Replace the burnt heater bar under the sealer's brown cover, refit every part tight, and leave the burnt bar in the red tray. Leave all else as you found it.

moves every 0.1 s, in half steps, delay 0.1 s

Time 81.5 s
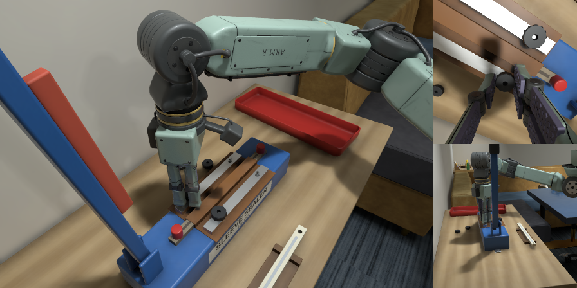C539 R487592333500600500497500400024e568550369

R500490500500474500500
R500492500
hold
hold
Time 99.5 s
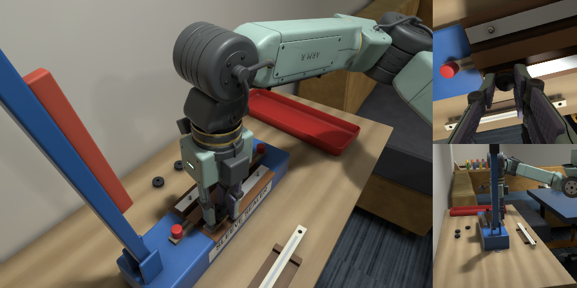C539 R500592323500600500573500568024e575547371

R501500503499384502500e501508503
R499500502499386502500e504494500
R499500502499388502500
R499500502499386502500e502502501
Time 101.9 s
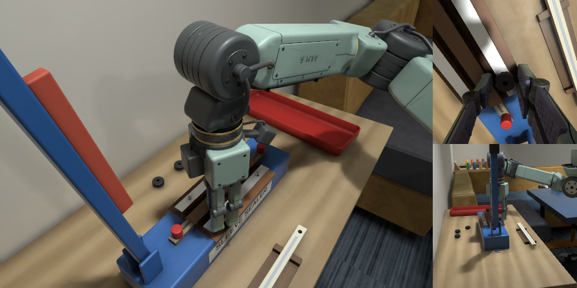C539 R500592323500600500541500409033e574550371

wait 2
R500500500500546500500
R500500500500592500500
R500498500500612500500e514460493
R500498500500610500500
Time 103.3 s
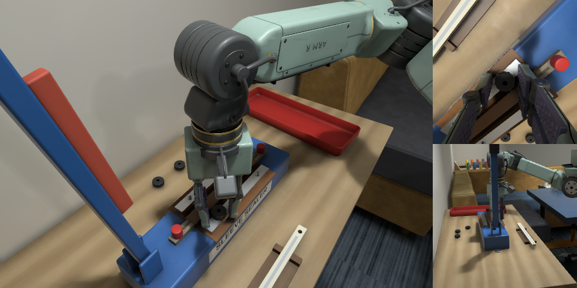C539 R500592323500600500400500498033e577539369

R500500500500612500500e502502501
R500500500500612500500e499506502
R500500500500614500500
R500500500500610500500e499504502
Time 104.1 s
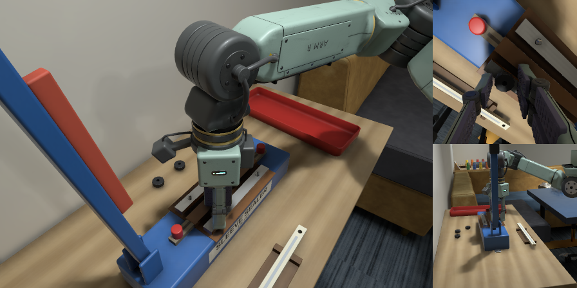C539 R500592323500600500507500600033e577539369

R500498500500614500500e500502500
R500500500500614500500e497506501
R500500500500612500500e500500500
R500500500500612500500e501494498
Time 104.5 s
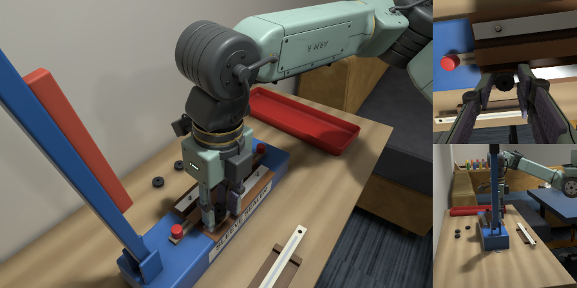C539 R500592323500600500577500563033e577539369

R500500500500612500500e500500500
R500500500498612499500
R500500500498610499500e506476492
R500500500500604500483e501494498
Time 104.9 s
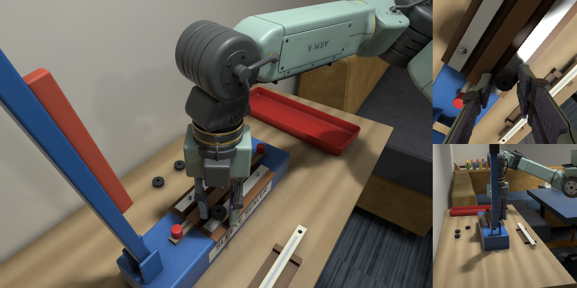C539 R500592323500600500599500486033e578537368

R500500500500570500500e497510503
R500500500500532500500
hold
hold
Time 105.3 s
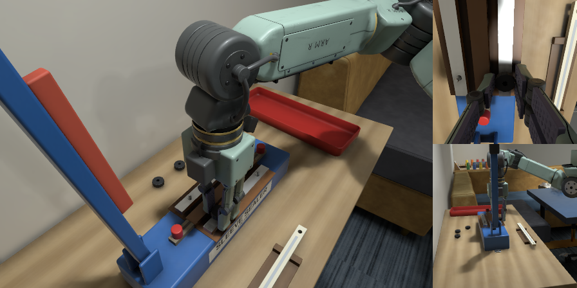C539 R500592323500600500579500438025e578537368

R500500500500500500500
hold
hold
R500500500500454500500
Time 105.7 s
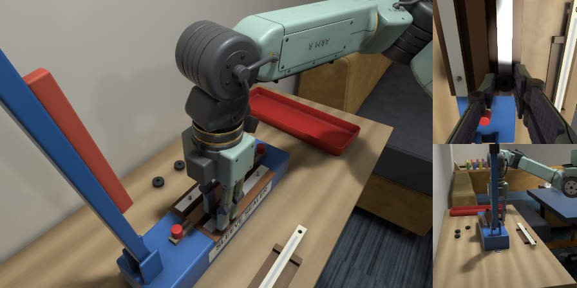C539 R500592323500600500578500438024e578537368

R500498500500408500500
R500498500500388500500e488542512
R500498500500388500500
R500498500500388500500
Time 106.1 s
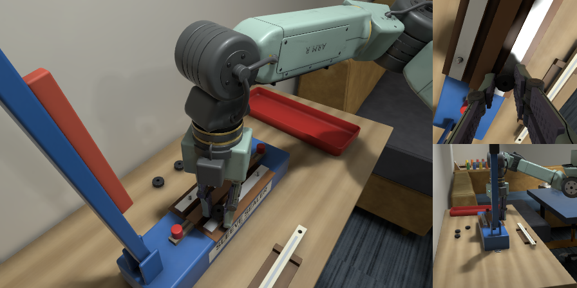C539 R500592323500600500599500486024e576542370

R500498500500388500500
R500498500500388500500e497506501
R502498501500386500500
R502498501500388500500e499508502
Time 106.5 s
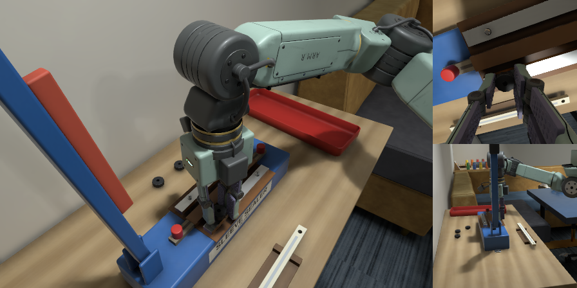C539 R500592323500600500577500564024e575547371

R502498501500386500500e503494499
R502498501501386503500
R502498501501388503500e504492500
R502498501500386500500
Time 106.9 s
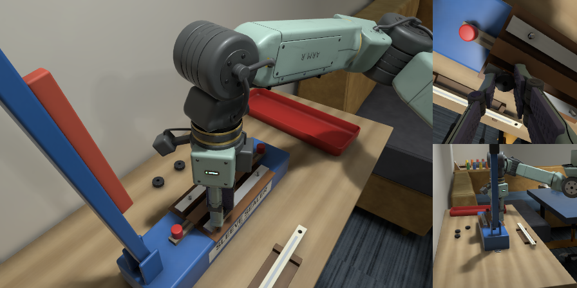C539 R500592323500600500505500600024e574548371

R502498501500388500500e497506501
R501498503500388500500e503494499
R499498502500386500500
R499498502502386501500e500500500
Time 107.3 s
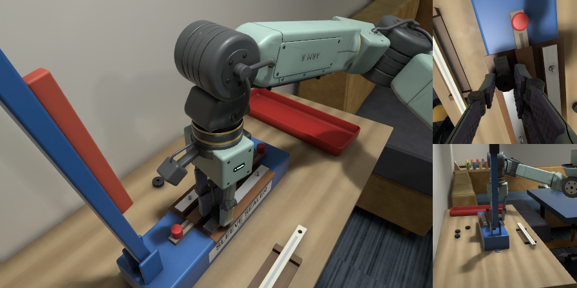C539 R500592323500600500430500571024e575548371

R499498502502386501500e503494499
R499498502500388500500e503494499
R499498502499390502500e504492500
R499498502501390503500
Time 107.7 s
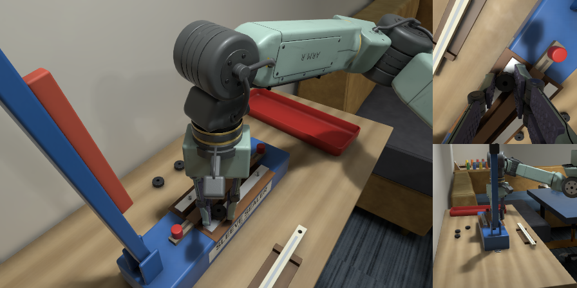C539 R500592323501600500400501495024e574548371

R499498502501386503500e502500501
R499498502499388502500e503496499
R500498500499388502500
R500498500499388502500e503496499
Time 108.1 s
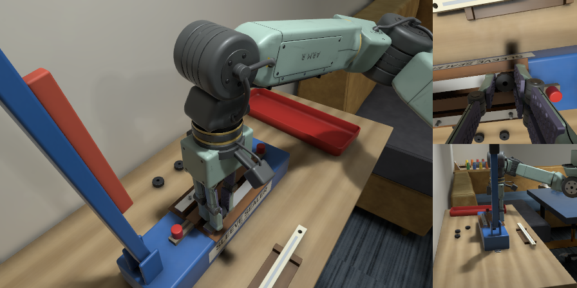C539 R500592323500600500435500424024e574548371

R500498500499388502500e503494499
R500498500499388502500
R500498500500394500500
R500494500500436500500
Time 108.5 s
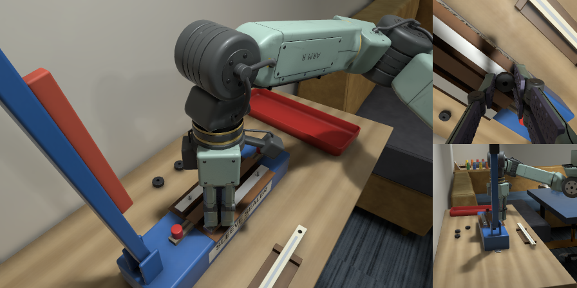C539 R500592323500600500513500401024e574549371

R500490500500474500500
R500492500
hold
hold
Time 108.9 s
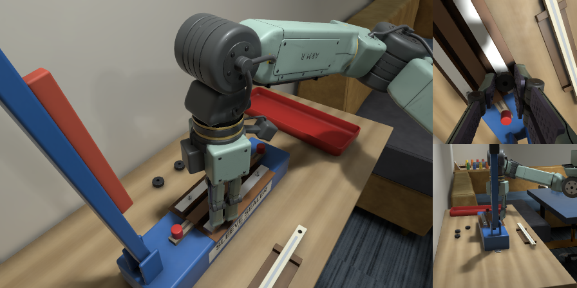C539 R500590323500600500541500409024e573551371

R497484501500516500500
R491470505500532500500
R471470520500538500500
R447480535500538500500
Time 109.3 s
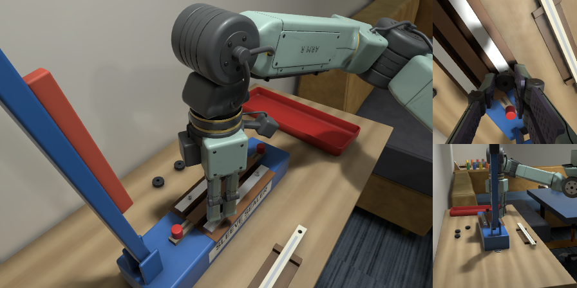C539 R499587323500600500531500405024e573549370

R423492548500538500500
R411500554502538501500
R411512556502538501500
R416528554501538503500
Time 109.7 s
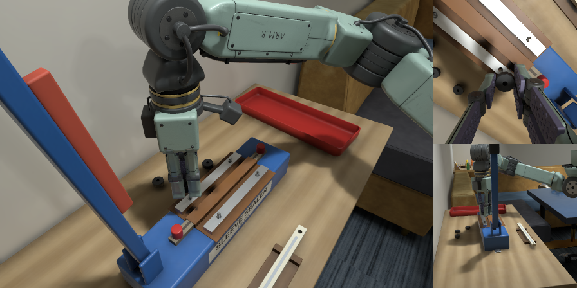C539 R484584332501600499503499400024e565546366

R440560539501536503500
R465588524502538501500
R484596510502538501500
R495588502501538503500
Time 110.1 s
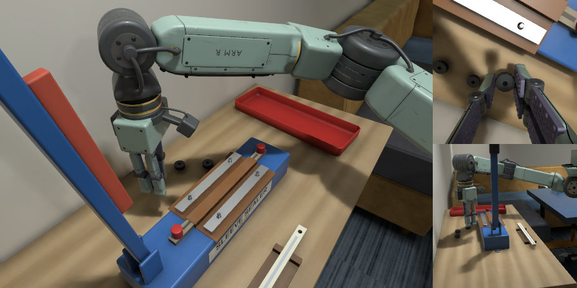C539 R471596341501600500475500403024e557551363

R500564500501538503500
R500538500500534500500
R500516500500522500500
hold
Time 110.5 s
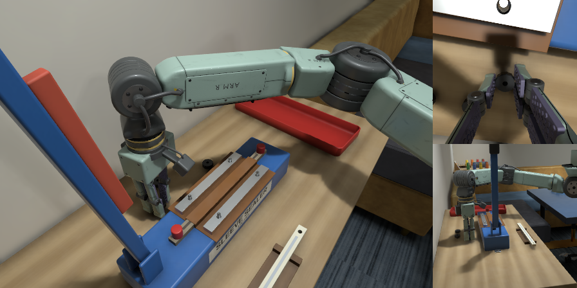C539 R471610341500600500450500413024e558557364

hold
R500502500500500500513
hold
hold
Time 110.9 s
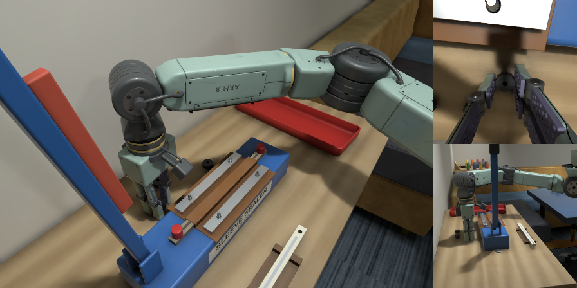C539 R471610341500600500446500416024e558557364

hold
hold
hold
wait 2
R500496500500516500500
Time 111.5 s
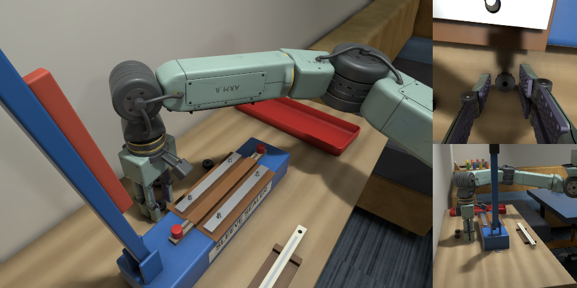C539 R471611341500600500446500416037e558557364

R500492500500530500500
R500486500500538500500
R500480500498540499500
R500472500498538499500
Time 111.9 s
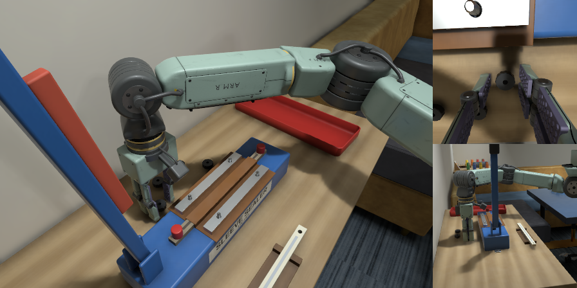C539 R471609341500600500432500427037e558556364

R500464500500538500500
R501458498500538500500
R503454499500538500500
R504452500500538500500
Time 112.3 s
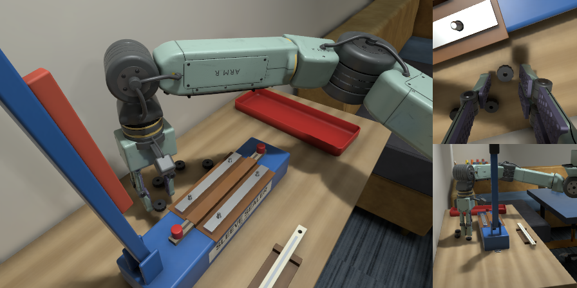C539 R471602341500600500414500449037e558551363

R509454500500538500500
R515456500500540500500
R522458499500540500500
R529464498500538500500
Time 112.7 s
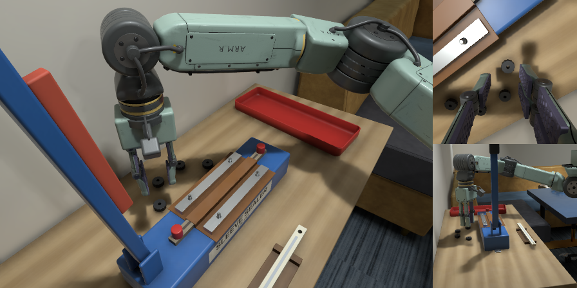C539 R473592341500600500403500475037e559545362

R537472497500538500540
R543480498498538499540
R545486499498538499540
R547490499499538497540
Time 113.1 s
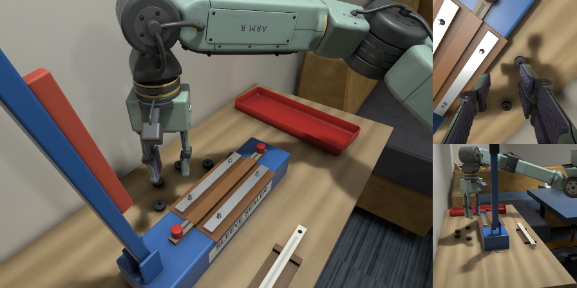C539 R480586341499600500400499504041e566541365

R547496498501538498540
R547500498500538500540
R547500498498538499540
R547502498498538499540
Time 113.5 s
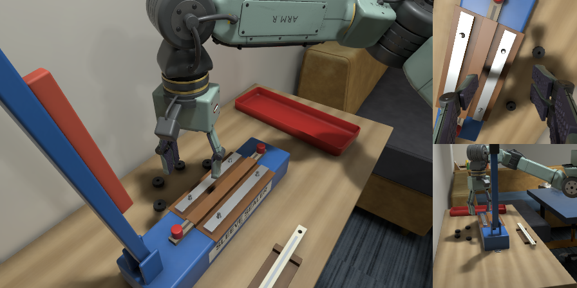C539 R490584340499600501405499532074e576537367

R546506497500538500537
R541516497500534500500e536504512
R536528499499526497500e525526518
R522536499499514497500e514534517
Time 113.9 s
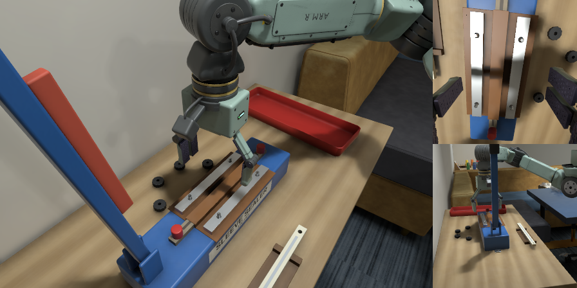C539 R500586340499600501417499556109e585536370

R509534500e508522510
R503522499
R500508500500500500500
hold
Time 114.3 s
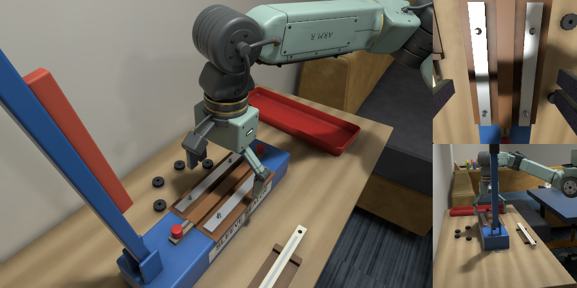C539 R503592340500600500421500561120e587541372

hold
R500508500
R500518500
R500528500
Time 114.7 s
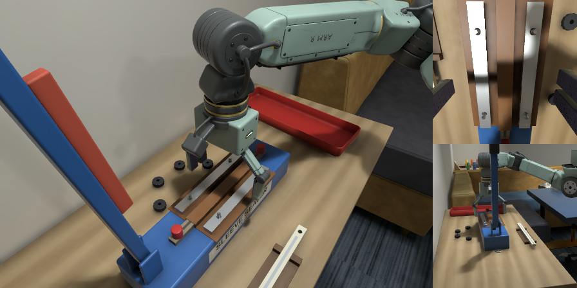C539 R503594340500600500421500562120e587541372

R500530500
R500528500
R500522500500500500482
R500512500
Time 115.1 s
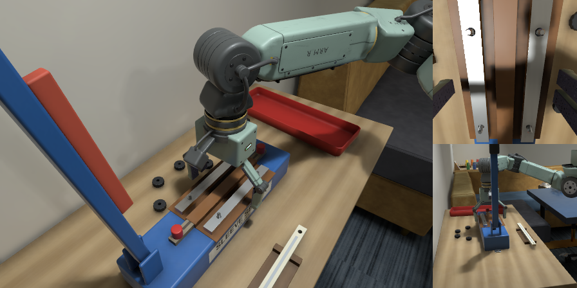C539 R503600340500600500421500562120e587543373

R500504500
R500502500
hold
hold
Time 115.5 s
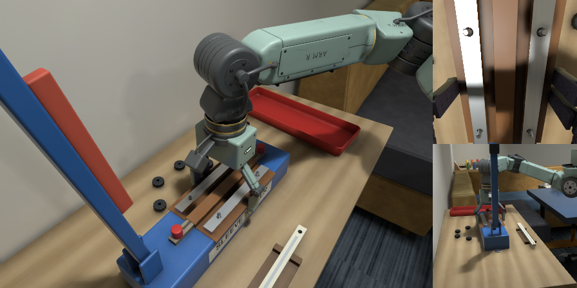C539 R503601340500600500421500562107e587544373

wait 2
R500494500
R500486500
R500470500
R500460500
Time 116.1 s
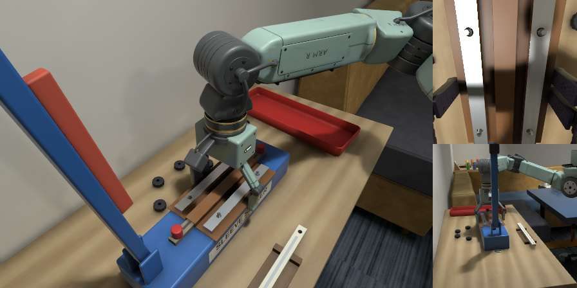C539 R503600340500600500421500562107e587544373

R500464500
R500476500
R500488500
hold
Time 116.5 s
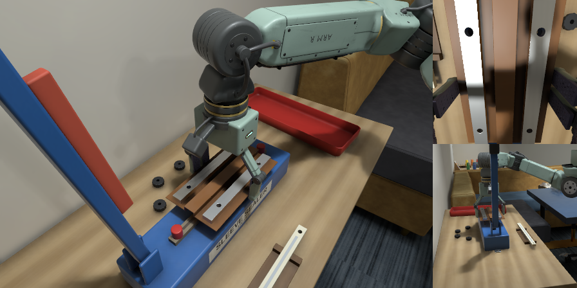C539 R503593340500600500421500562107e587541372

hold
R493500506
R483498512
R469498525
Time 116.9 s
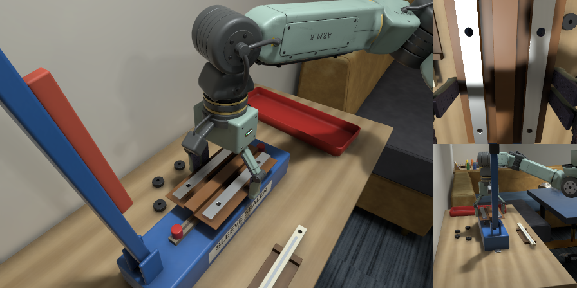C539 R502592340500600500421500562107e586541372

R455498536
R442500546
R434500553
R431500554
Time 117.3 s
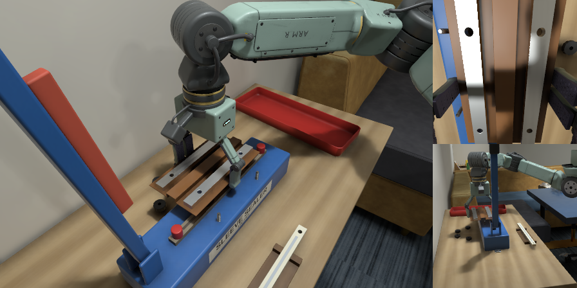C539 R493592347501600500421501562107e580542371

R433504555
R442516546
R455532536
R472552522
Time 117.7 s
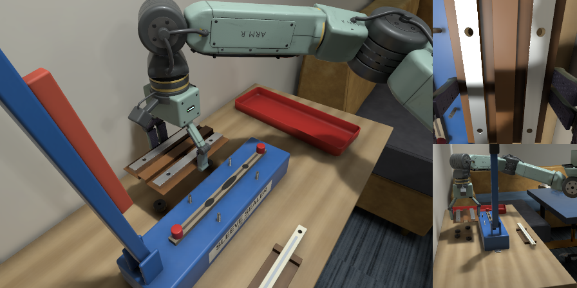C539 R479594358501600500421501562107e568545367

R488566512
R497566503
R500554500
R501536498
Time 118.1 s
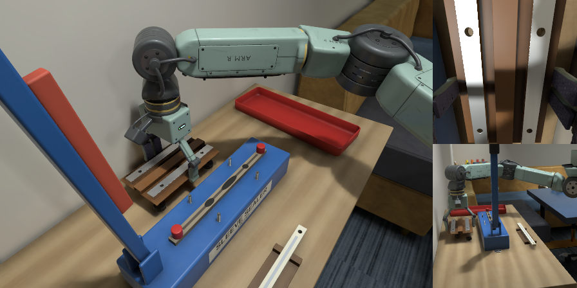C539 R475607361500600500421500562107e565551368

R500522500
R500508500
R500502500
hold
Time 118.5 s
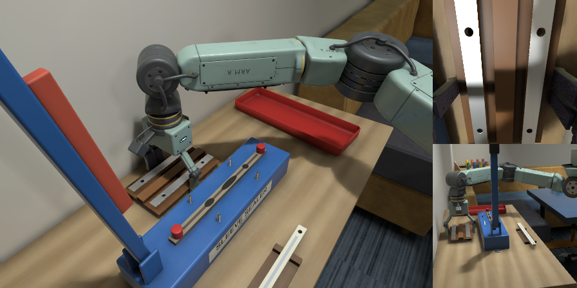C539 R475612361500600500421500561107e565554368

hold
R500500500500500500511
R500498500
hold
hold
